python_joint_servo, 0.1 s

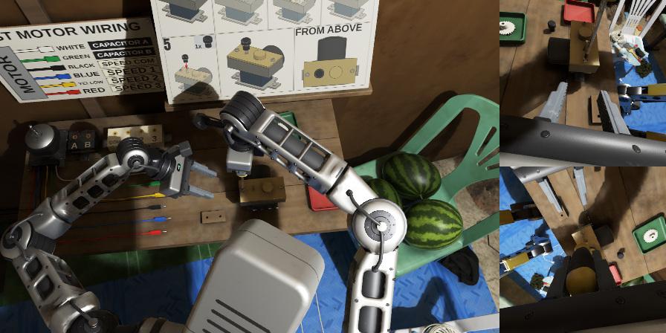R joints 114 1 -91 66 -68 98 -28, 455 51 1016, 1 2 -100, 100 8 1, 29. L joints 55 56 -50 108 -75 68 -42, 441 131 888, 9 -73 -68, -99 -13 0, 46. Torso joints 302. Base. Camera 77 -43 1860, 40 8 -91, 20 -98 0
right.servo_j([1.984, 0.010, -1.596, 1.143, -1.183, 1.703, -0.495])
right.gripper.move(0.029)
left.servo_j([0.960, 0.976, -0.875, 1.881, -1.314, 1.185, -0.725])
left.gripper.move(0.046)
torso.move(0.302)
base.move(0.000, 0.000, 0.000)

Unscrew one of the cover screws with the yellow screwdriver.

right.servo_j([2.019, 0.009, -1.648, 1.153, -1.139, 1.672, 0.014])
right.gripper.move(0.019)
left.servo_j([0.959, 0.976, -0.876, 1.881, -1.315, 1.183, -0.726])
